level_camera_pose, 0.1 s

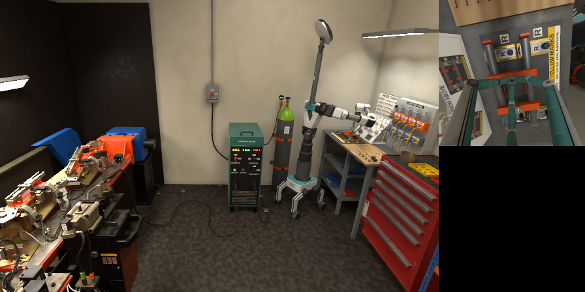R 1548 885 2726, 0 100 0, -76 0 66, 10, tips 0 -11 198, 11 6 199, -9 5 199. Base. Camera 1830, 0 36 93, 100 0 0
R887721931500600500424500566010t500500500i500500500m500500500 B500500500

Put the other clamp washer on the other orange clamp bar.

R887721931500600500424500566000t500507498i489494496m510494496
